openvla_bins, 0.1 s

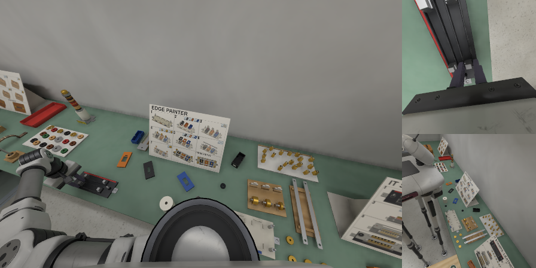R -600 239 659, 0 66 75, -27 72 -63, 21. Base. Head 0 49. Camera 685, 0 -66 -75

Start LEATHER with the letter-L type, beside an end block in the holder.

128 128 128 128 128 128 48 128 128 128 128 128
